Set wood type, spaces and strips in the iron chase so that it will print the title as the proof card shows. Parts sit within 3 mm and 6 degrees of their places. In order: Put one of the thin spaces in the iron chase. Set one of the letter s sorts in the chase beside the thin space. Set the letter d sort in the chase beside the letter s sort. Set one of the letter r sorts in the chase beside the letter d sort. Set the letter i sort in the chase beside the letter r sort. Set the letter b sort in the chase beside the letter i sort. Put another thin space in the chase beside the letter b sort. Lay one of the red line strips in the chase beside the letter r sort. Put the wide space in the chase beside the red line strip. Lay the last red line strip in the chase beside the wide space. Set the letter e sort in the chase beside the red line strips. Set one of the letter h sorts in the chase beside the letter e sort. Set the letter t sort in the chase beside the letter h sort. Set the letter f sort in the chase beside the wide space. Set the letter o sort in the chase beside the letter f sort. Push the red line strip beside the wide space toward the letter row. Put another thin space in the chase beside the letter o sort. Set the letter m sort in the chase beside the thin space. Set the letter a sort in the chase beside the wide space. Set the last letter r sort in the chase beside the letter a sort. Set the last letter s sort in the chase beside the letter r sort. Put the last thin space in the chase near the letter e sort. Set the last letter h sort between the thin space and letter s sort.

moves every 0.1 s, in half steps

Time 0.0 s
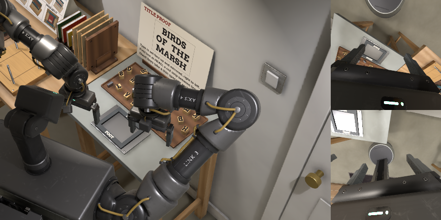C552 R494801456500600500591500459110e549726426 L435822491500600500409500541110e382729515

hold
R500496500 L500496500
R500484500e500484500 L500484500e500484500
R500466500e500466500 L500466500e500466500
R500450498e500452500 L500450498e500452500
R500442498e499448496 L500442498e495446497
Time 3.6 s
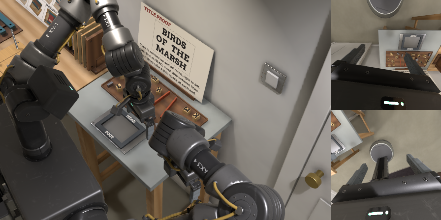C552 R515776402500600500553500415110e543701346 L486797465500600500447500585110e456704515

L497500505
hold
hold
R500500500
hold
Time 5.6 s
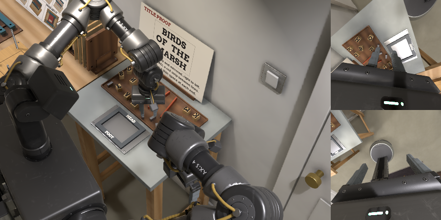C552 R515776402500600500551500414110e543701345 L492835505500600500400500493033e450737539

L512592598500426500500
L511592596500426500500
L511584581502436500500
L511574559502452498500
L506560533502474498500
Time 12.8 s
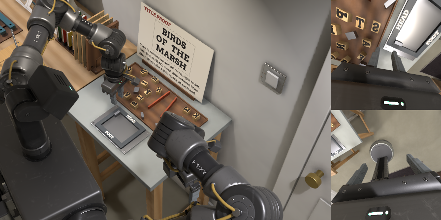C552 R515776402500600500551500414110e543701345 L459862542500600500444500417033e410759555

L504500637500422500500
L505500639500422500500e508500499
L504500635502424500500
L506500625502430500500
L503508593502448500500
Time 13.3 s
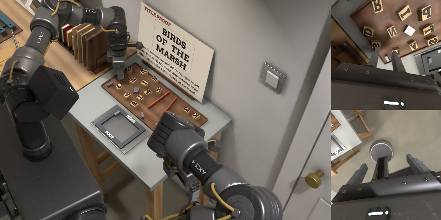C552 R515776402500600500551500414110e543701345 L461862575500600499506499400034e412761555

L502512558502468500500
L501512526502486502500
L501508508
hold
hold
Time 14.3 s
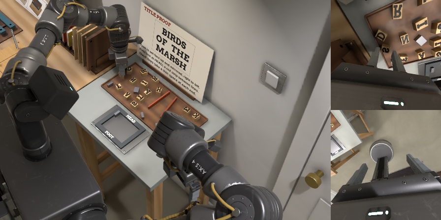C552 R515776402500600500551500414110e543701345 L461865583500600500520500402034e417764554

L500528500
L502534502
L502528500
L500516500
L500506500
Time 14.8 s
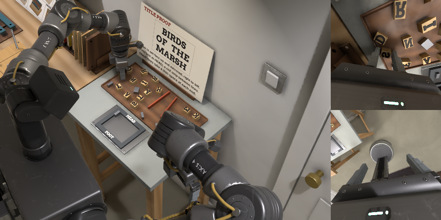C552 R515776402500600500551500414110e543701345 L461871584500600500520500402034e419768553

hold
hold
L500498500500502500466
hold
hold
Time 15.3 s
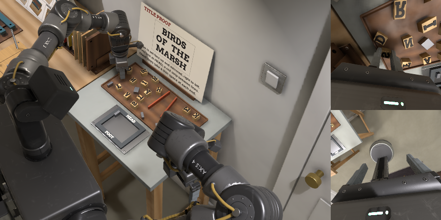C552 R515776402500600500551500414110e543701345 L461871584500600500519500402025e419768553

hold
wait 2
L500498500
L500492500
L500476500
L500462498
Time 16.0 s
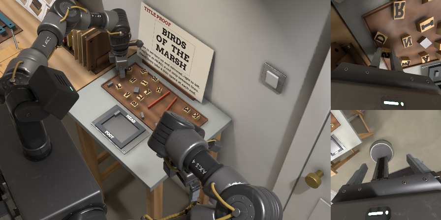C552 R515776402500600500551500414110e543701345 L461869584500600500519500402025e419767553

L500454488500504500500
L501456471500514500500
L501468437500532500500
L503484402500550500500
L502496378500562500500
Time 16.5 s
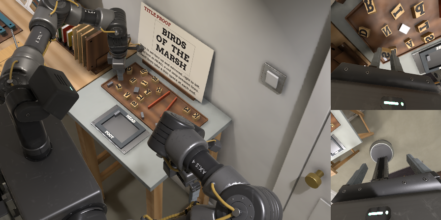C552 R515776402500600500551500414110e543701345 L461861569500600501494501400025e411760555

L505498371498566500500
L502500367498568500500e504490501
L505500369498566500500e520490498
L503500369498566500500
L503502382498560500500
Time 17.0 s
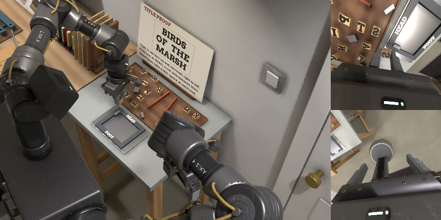C552 R515776402500600500551500414110e543701346 L462861537500600500441500419025e413758555

L502508412498544500500
L503512447500528500500
L500512478
L499508492
hold
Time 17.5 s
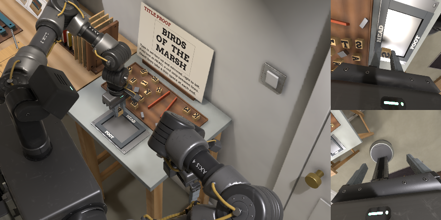C552 R515776402500600500551500414110e543701346 L462863528500600500428500430025e418760554

hold
hold
L502510500
L502522500
L500532500
L498534500
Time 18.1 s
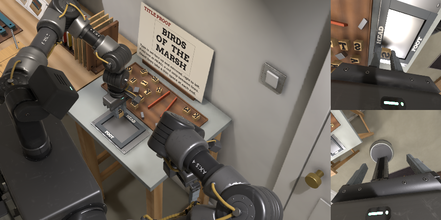C552 R515776402500600500551500414110e543701346 L462867528500600500429500430025e419762553

L499524506
L499514508
L501504508
L499502504500500500510
L500502502500500500506
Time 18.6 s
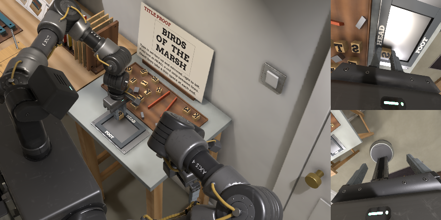C552 R515776402500600500551500414110e543701346 L462870529500600500429500430025e419765553

hold
hold
hold
hold
hold
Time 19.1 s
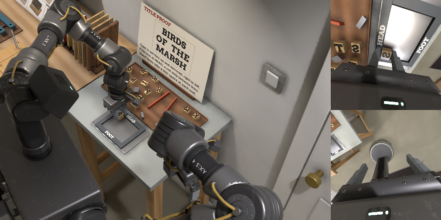C552 R515776402500600500551500414110e543701346 L462870529500600500429500430031e419765553

L500498500
hold
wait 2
L500496498
L499490496
L500476498
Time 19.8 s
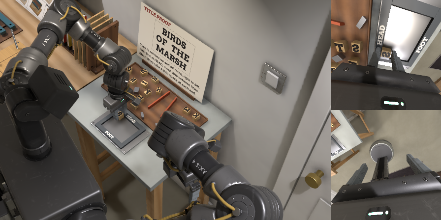C552 R515776402500600500551500414110e543701346 L462869529500600500428500430031e419764553

L501464504
L503460526500492500500
L505466552500484500503
L508482588500472500500e476480504
L511494616500462500500
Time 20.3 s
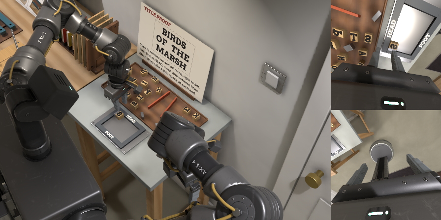C552 R515776402500600500551500414110e543701346 L463862538500600500436500423034e415759554

L512500632500458500500
L512500634500456500500
L512500634500456500500
L511500630502458500500
L513500628502460500500
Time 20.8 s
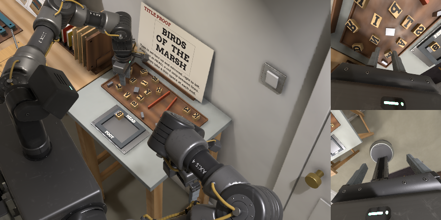C552 R515776402500600500551500414110e543701345 L466862567500600499465499406034e417760554

L511502620502462500500
L510508588502472500500
L506512554502482500500
L502512524
L501508508
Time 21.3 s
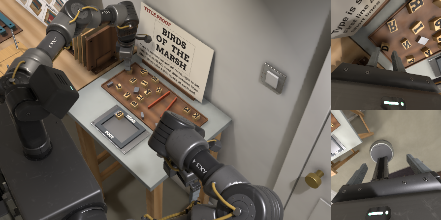C552 R515776402500600500551500414110e543701346 L468863590501600499489499401034e428766551

hold
hold
L500500500
hold
hold
L500508500
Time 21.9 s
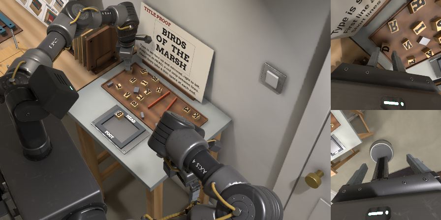C552 R515776402500600500551500414110e543701346 L468864590501600500489500401034e429766551

L500516502500500502500
L500530502
L500536502
L500530500
L500516498
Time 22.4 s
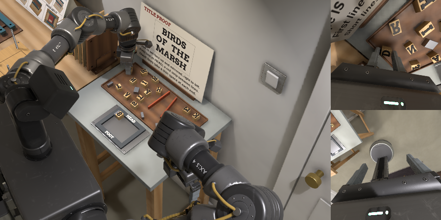C552 R515776402500600500551500414110e543701346 L468871590500600500489500401034e432771549

hold
hold
hold
L502500502500500500466
hold
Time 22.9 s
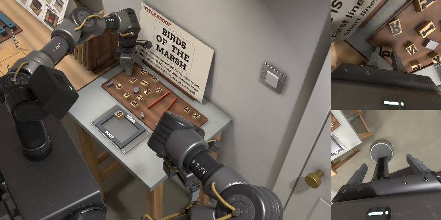C552 R515776402500600500551500414110e543701346 L468871590500600500489500401034e432772549

L500500500
hold
hold
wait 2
L500496500
L500490500
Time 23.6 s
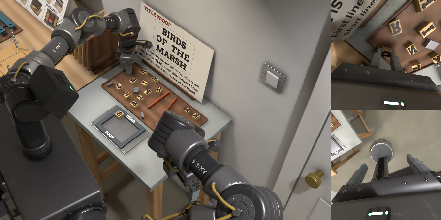C552 R515776402500600500551500414110e543701346 L468871590500600500489500401025e432772549

L500474500
L500460498500498500500
L500454488500488500500
L499458474500474500500
L496472446500444500500
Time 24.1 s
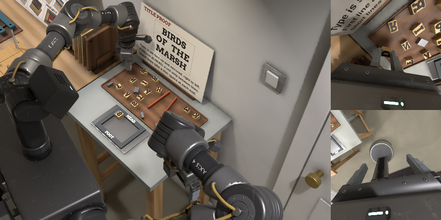C552 R515776402500600500551500414110e543701346 L468863588500600500497500400025e427765551

L496486419500414500500e440488517
L496496401498396500500e443500512
L497498395498390500500e452506507
L495500393498388500500
L497500393500386500500
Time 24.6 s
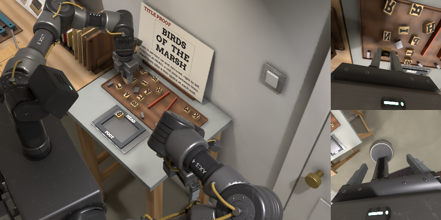C552 R515775402500600500551500414110e543701346 L467861565500600500572500431025e414765554

L497502395500388500500
L497500395498388500500
L495500393498386500500
L495500395498388500500e514508498
L498502397498390500500e530494497
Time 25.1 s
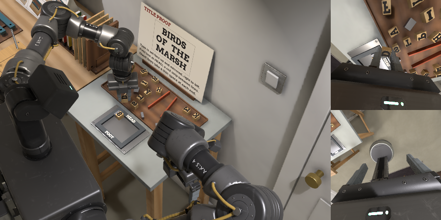C552 R515776402500600500551500414110e543701346 L466861540500600500598500519025e412770554

L499502405498398500500e538482497
L497508427498422500500e535494494
L498512456500452500500
L498512480498478500500
L499508494
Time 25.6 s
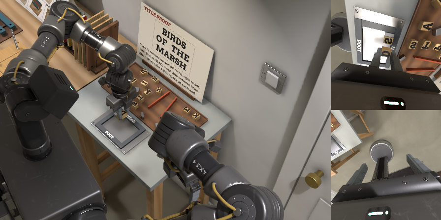C552 R515776402500600500551500414110e543701346 L466863524500600500572500569025e419769553

hold
hold
L500500500
hold
hold
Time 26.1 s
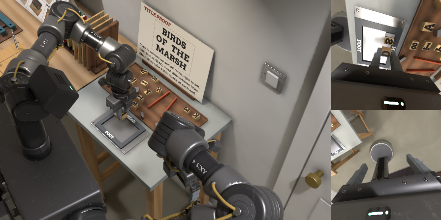C552 R515776402500600500551500414110e543701346 L466863524500600499572500569025e419769553

L498510500502498500500
L498522500
L498532500
L500532502
L499524506
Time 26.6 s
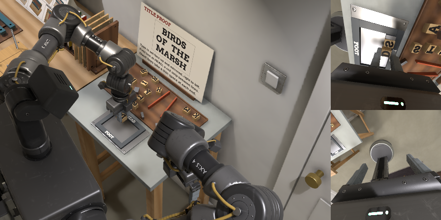C552 R515776402500600500551500414110e543701346 L466868524500600500571500570025e419772552

L500514510
hold
L500502502500500500510
L500502502500500500506
hold
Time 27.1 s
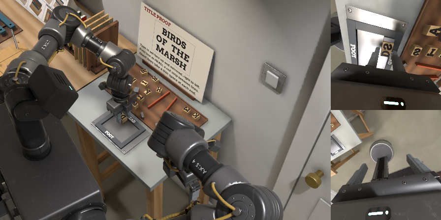C552 R515776402500600500551500414110e543701346 L466870526500600500572500570035e419773552

hold
hold
hold
L500496498
L500490498
L502476498
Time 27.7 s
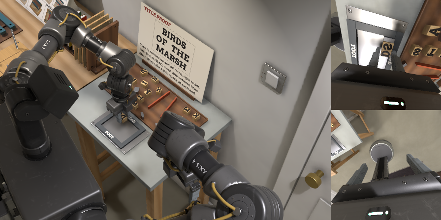C552 R515776402500600500551500414110e543701346 L466870526500600500572500570031e419773552

L502464502500498500500
L511460518500484500500
L524464540500464500503
L541478570500438500500
L556492594500418500500
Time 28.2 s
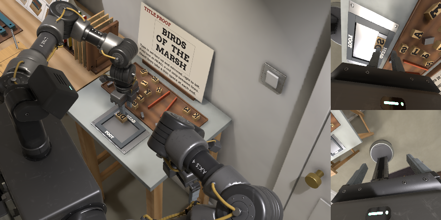C552 R515776402500600500551500414110e543701346 L468862530500600500560500580031e418769553

L565500610500404500500e541494493
L565500614500402500500e551498489
L567498614502402500500
L565498610502404500500
L559500601502410500500
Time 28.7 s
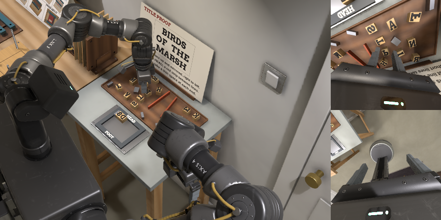C552 R515776402500600500551500414110e543701346 L484862557500600500483500599034e431770549

L551504588500420500500e592504459
L541508572502436500500e591504455
L532508551504456499500e578508458
L517510529504476499500e551514468
L506508513e527512483
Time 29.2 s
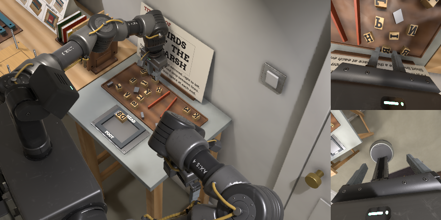C552 R515776402500600500551500414110e543701346 L495863576500600500432500574034e451772539

L501506504e509508494
L500504500500500500500e502502500
L500502500
hold
hold
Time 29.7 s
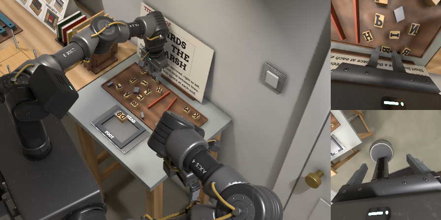C552 R515776402500600500551500414110e543701346 L495864576500600500432500573034e452773538

L500508500
L500518500
L500530500500502500500
L500534500
L500528500
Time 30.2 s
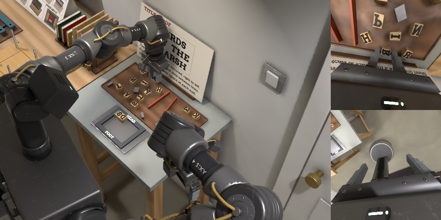C552 R515776402500600500551500414110e543701346 L495869576500600500432500574034e454777536

L500518500
hold
hold
hold
L500500500500500500466
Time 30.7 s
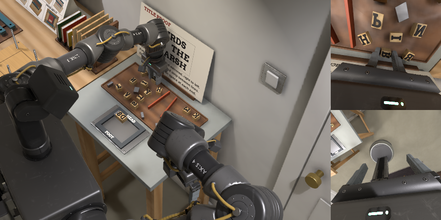C552 R515776402500600500551500414110e543701346 L495871576500600500432500574034e456779534

hold
hold
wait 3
L500496500
L500490500
L500474500
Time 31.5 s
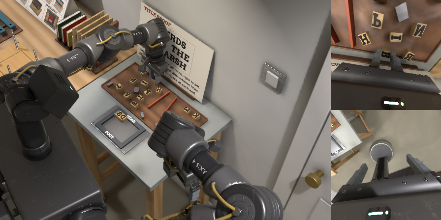C552 R515776402500600500551500414110e543701346 L496871576500600500432500574025e456778535

L498460498
L497452494500510500500
L494456489500524500500
L490470477500554500500
L484486466500582502500
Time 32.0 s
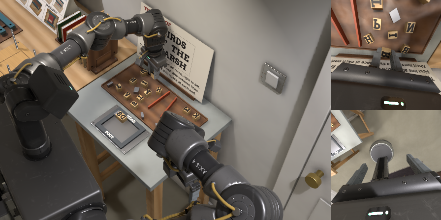C552 R515776402500600500551500414110e543701346 L495861574500600501446500584025e447769542

L480496457498602502500e458466526
L480498455498606500500
L477500453498608500500
L477498453500610500500
L479500453498612500500
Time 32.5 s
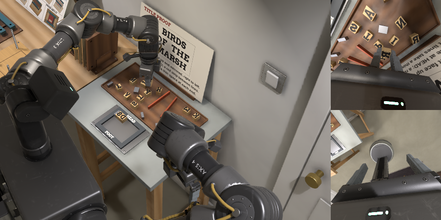C552 R515776402500600500551500414110e543701345 L489861563500600501533499595025e438762548

L479500453498612500500e483472509
L477500453498612500500e485470509
L478498455500610500500e485472507
L478500455500610500500e483490505
L480500455500610500500e483494507
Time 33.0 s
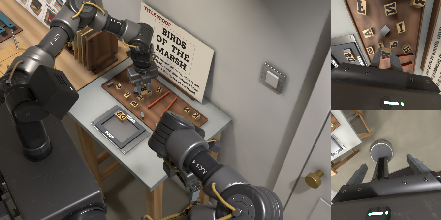C552 R515776402500600500551500414110e543701345 L485861553500600500593500537025e433756549

L480500455500610500500e485498505
L479500453500612500500e487496504
L477500453498612500500e485502505
L477500453498610500500e485504505
L478500455500610500500e489500504
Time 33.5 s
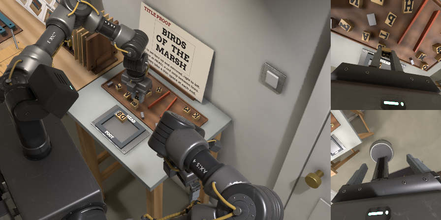C552 R515776402500600500551500414110e543701346 L479860541500600500579500438025e429756551

L479500453500610500500e491508504
L480498455500610500500e491506504
L479500453500610502500
L478500455500612502500
L479500453498610500500
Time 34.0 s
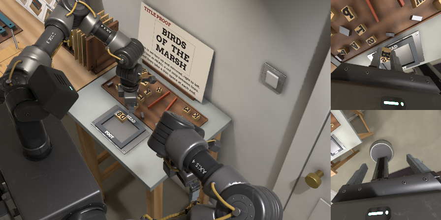C552 R515776402500600500551500414110e543701345 L474861530500600501496501400025e429756551

L480502455498608500500e498508502
L480502459498600500500e500510502
L484508470500574500500
L491512481500546500500
L496512491500522500500
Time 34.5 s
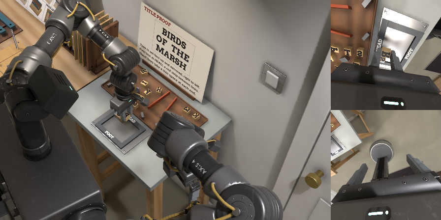C552 R515776402500600500551500414110e543701346 L469862521500600500431500428025e429758551

hold
L500502500
hold
hold
L500510500
L500522500
